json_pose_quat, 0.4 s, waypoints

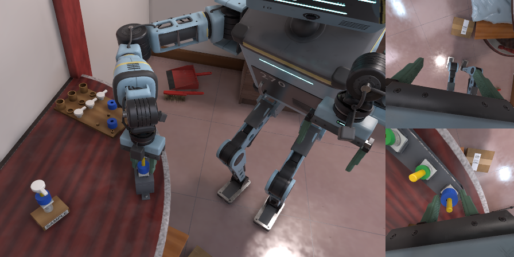R 583 -185 93, 0 0 -100, -37 93 -1, 43. L 380 206 297, 0 0 -100, 0 -100 0, 110. Base. Camera 961 229 805, -59 -40 -70, -63 77 9
{"right": {"position": [0.583, -0.185, 0.093], "rotation": [0.001, -0.190, 0.982, -0.002], "gripper": 0.043}, "left": {"position": [0.380, 0.206, 0.297], "rotation": [0.000, 1.000, 0.000, 0.000], "gripper": 0.110}, "base": [0.000, 0.000, 0.000]}

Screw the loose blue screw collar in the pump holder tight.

{"right": {"position": [0.583, -0.185, 0.091], "rotation": [0.002, -0.097, 0.995, -0.002], "gripper": 0.029}}
